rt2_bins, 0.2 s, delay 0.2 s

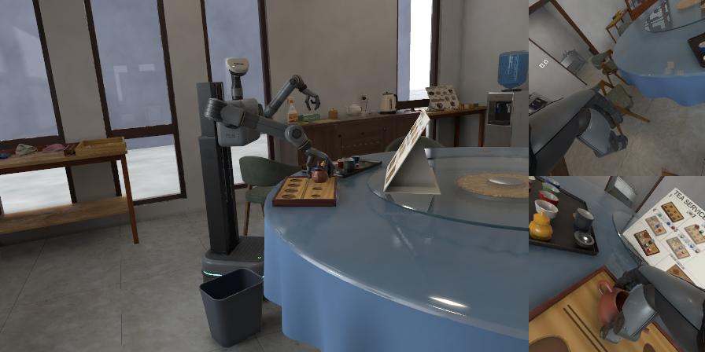R 558 -400 813, 0 0 -100, 94 33 0, 67, tips 17 5 123, 27 87 125, 6 89 124, -13 42 57. L 375 554 1046, -1 0 -100, -99 -11 1, 22, tips 17 -28 123, 25 -66 125, 6 -66 124, -13 -40 67. Base. Camera 820 -2041 1212, -29 93 -23, 96 29 -7

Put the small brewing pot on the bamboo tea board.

0 128 128 128 128 128 128 44 128 125 128 129 131 128 128 129 128 128 127 132 128 128 128 128 128 128 195 128 128 128 128 128 128 128 128 128 128 128 128 128 128 128
